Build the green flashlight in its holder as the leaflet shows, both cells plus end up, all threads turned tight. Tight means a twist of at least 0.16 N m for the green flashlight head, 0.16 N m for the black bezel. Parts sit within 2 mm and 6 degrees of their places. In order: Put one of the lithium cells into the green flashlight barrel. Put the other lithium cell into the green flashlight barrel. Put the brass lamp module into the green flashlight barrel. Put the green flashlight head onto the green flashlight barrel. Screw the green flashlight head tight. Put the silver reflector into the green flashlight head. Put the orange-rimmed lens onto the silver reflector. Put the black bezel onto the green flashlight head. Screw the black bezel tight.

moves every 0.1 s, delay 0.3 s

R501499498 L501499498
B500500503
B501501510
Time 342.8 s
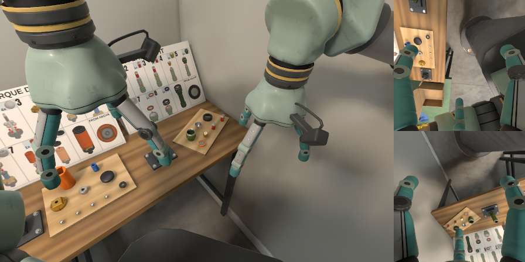C545 R531572312500600500404500529142t500418647i571541647m429541647e596532294 L468553296500600500596500471142t500582647i571459647m429459647e410519324 E516544

R500499499 B502503520
B502504530
R498499500 B502505540
B503506549
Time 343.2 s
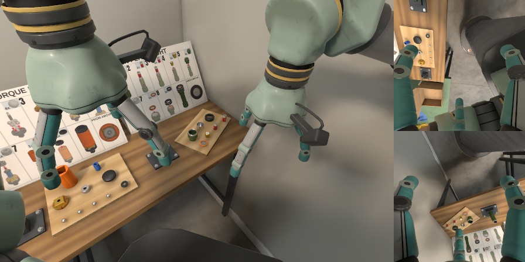C545 R530572312500600500404500528142t500418647i571541647m429541647e595532294 L467553296500600500596500472142t500582647i571459647m429459647e410519324 E516544

B504507557
B505508564
B505509570
B505510576
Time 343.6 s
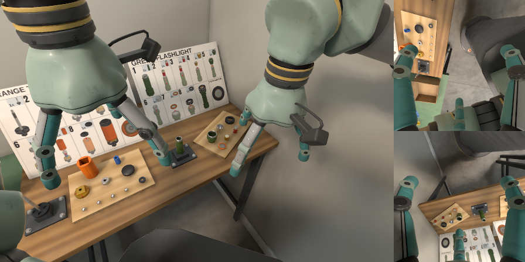C544 R531571315500600499403500525142t500418647i571541647m429541647e598531296 L468552296500600499597500475142t500582647i571459647m429459647e412518323 E516544

B505510579
B505510582
B505511583
B505511583
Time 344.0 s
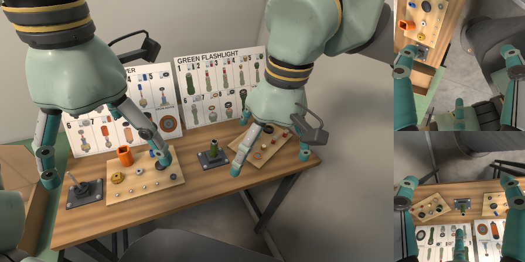C544 R527572314500600499403500526142t500418647i571541647m429541647e595532294 L465553296500600499597500475142t500582647i571459647m429459647e409519324 E516544

B505510581
B505510578
B505509574
B504509568
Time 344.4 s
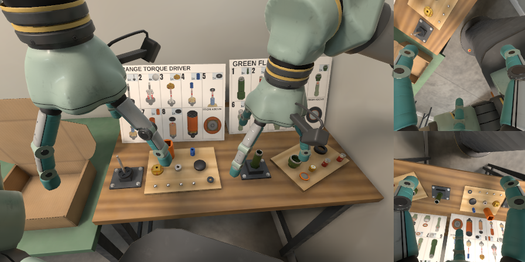C544 R528572314500600499403500525142t500418647i571541647m429541647e596532295 L466552296500600499597500475142t500582647i571459647m429459647e410519324 E516544

B504508562
B504507555
B503505547
B502504537
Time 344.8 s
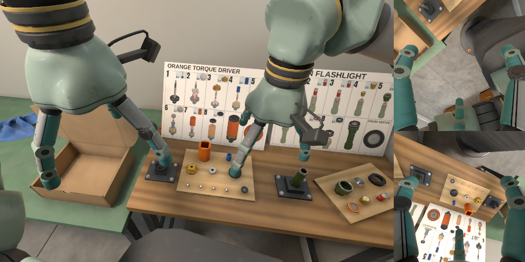C544 R528571317500600499403500526142t500418647i571541647m429541647e596531298 L466551299500600499597500475142t500582647i571459647m429459647e410518326 E516544

B502503527
B502502517
hold
hold
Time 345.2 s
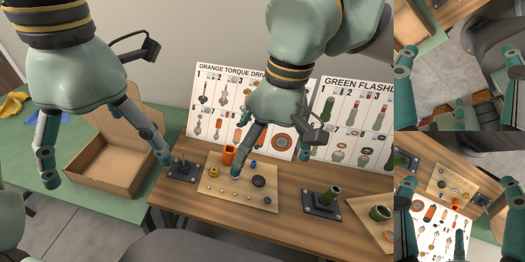C544 R535571311500600499404500529142t500418647i571541647m429541647e601531292 L472552295500600499596500472142t500582647i571459647m429459647e415518322 E516544

hold
hold
hold
hold
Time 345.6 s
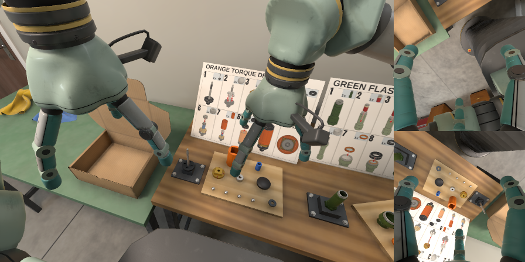C544 R536571311500600499404500529142t500418647i571541647m429541647e600532293 L472552295500600499596500472142t500582647i571459647m429459647e415518322 E516544

hold
hold
hold
E493499
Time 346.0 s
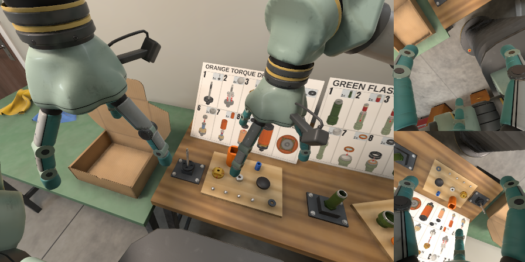C544 R535571311500600500404500529142t500418647i571541647m429541647e600532293 L472552295500600500596500472142t500582647i571459647m429459647e414519322 E516544

E471498
E439495
E405492
E377490
E360489
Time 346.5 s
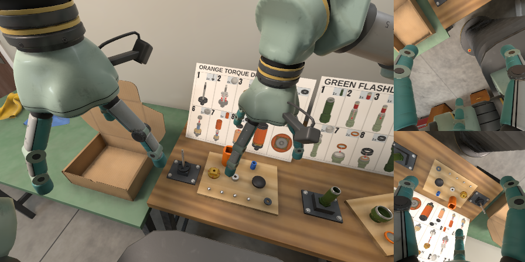C544 R533572312500600499403500526142t500418647i571541647m429541647e598532296 L470552294500600499597500475142t500582647i571459647m429459647e411519320 E513543

E357489
E367489
E391491
E425494
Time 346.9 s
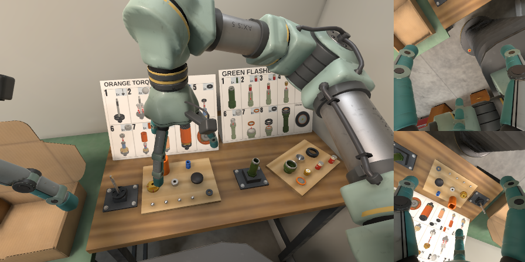C542 R489572319500600499402500480142t500418647i571541647m429541647e555532333 L441552274500600500598500520142t500582647i571459647m429459647e377519271 E484541

hold
hold
hold
hold
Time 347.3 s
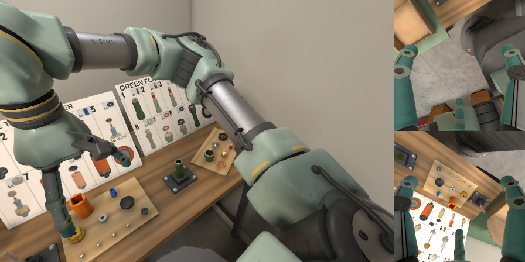C539 R447574299500600500424500435142t500418647i571541647m429541647e497534344 L427555237500600500576500566142t500582647i571459647m429459647e372521203 E458539

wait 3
R508501506500499500500t500508500i493496500m507496500
R516503514500498500500t500512500i490494500m510494500
R526506525500496500500t500511500i490494500m510494500
R535508533500495500500t500509499i491495499m509495499
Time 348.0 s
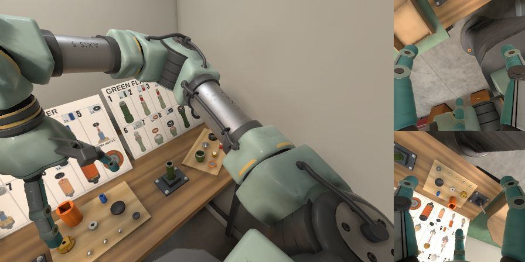C539 R443574296500600500428500430142t500418647i571541647m429541647e490535344 L426555233501600500571500570142t500582647i571459647m429459647e374522196 E456539

R542510540500494500500t500506500i491495500m509495500
R547511545500494500500t500505500i491495500m509495500
R550512548500494500500t500505500i490494500m510494500
R551512548500494500500t500507500i490494500m510494500
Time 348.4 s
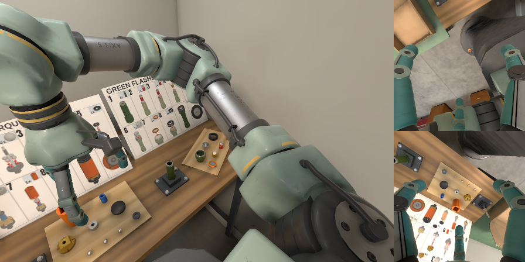C539 R449577303500600500431500427121t500431647i559534647m441534647e499536349 L426555233501600500571500570142t500582647i571459647m429459647e374522196 E456539

R551512548500494500500t500508500i490494500m510494500
R550512548501494500500t500508500i490494500m510494500
R550512548501494500500t500508500i490494500m510494500
R550512548501494500500t500508500i490494500m510494500
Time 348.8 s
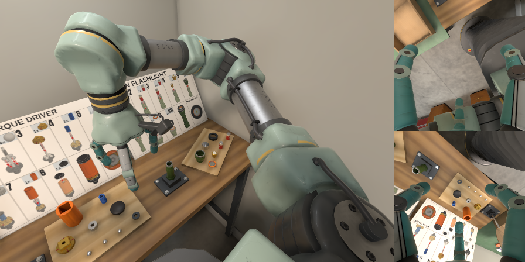C539 R465581319500600499437499423099t500438647i548528647m452528647e522539356 L426555233501600500571500570142t500582647i571459647m429459647e373522196 E456539

R550512548501494500500t500509500i489494500m511494500
R549512548501494499500t500511500i489494500m511494500
R549512548500494499500t500512500i489494500m511494500
R549512548500494499500t500512500i490494500m510494500
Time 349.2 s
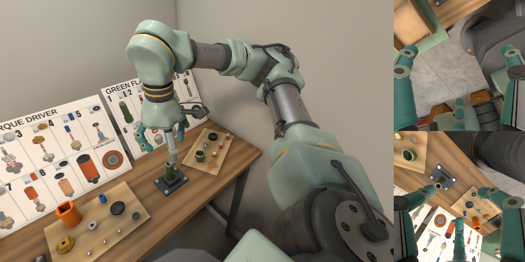C539 R482585336500600499442499418075t500448647i537521647m464521647e547543357 L426555233500600500571500570142t500582647i571459647m429459647e373522195 E456539

R550512548501494500500t500512500i495497500m505497500
R549512547501494500500t500513500i496498500m504498500
R545511543501494500500t500504500i498499499m502499499
R538509537501494500500t500507497i488493495m512493495
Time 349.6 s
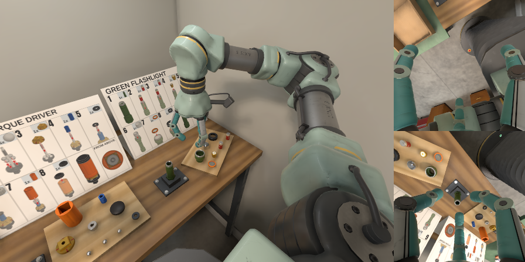C539 R498590353500600499448499414047t500462647i524514647m476514647e567546353 L426555233500600500571500570142t500582647i571459647m429459647e373522195 E456539

R529507528501494500500t500504500i499499500m501499500
R521504520t500508498i493496497m507496497
R512502511501497499500t500514495i487492493m513492493
Rt500500501i502501501m498501501
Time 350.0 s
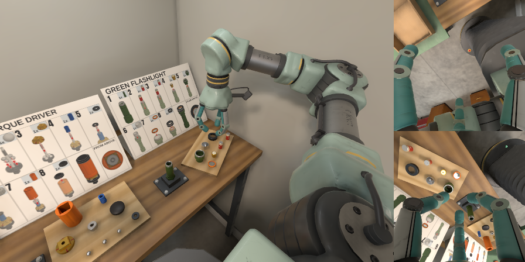C539 R514594369499600499455499411032t500472646i519511646m481511646e580550347 L426555233500600500571500570142t500582647i571459647m429459647e373522195 E456539

Ri508504503m492504503
R500498498
hold
Ri502502501
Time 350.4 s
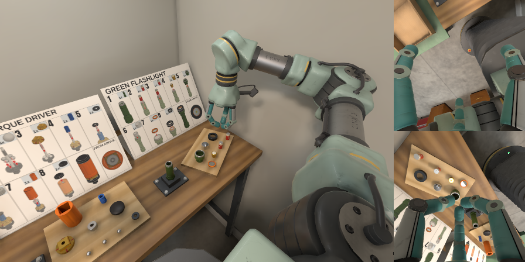C539 R519596374500600500458500409008t500484643i509505641m491505641e582551346 L426555233500600500571500570142t500582647i571459647m429459647e373522195 E456539

hold
hold
R500497497
hold
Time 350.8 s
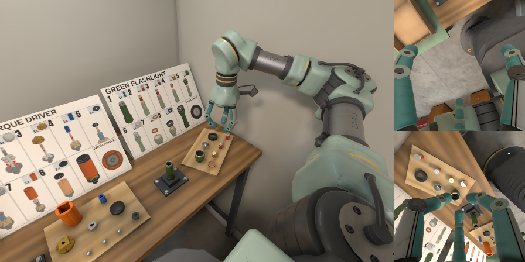C539 R519596374500600500459500409031t500476647i520512647m480511646e582551346 L426555233500600500571500570142t500582647i571459647m429459647e373522195 E456539

R500497497
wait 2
R504503507500502500500
R508509517500505500500
R512518528500513500500
R515525535500521500500
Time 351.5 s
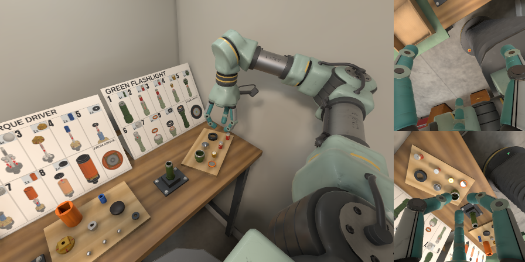C539 R519596374500600500459500409031t500476647i520512647m480511646e582550346 L426555233500600500571500570142t500582647i571459647m429459647e373522195 E456539

R518532540500527500500
R519535543500530500500
R519537544501532500500
R519537544501532500500
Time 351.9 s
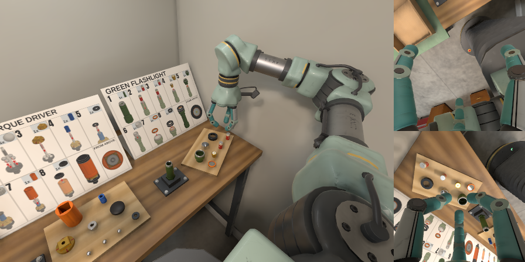C539 R523601382500600500447500415031t500476647i520512647m480511646e582552346 L426555233500600500571500570142t500582647i571459647m429459647e373522196 E456539

R517535539501529500500
R515531533501525500500
R511524524501519500500
R508518516501514500500
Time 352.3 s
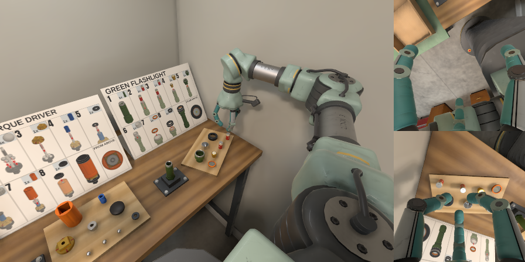C539 R529614398500600499420499440031t500476647i520512647m480511646e579555348 L426555233500600500571500570142t500582647i571459647m429459647e373522195 E456539

R504510508501508500500
hold
hold
hold
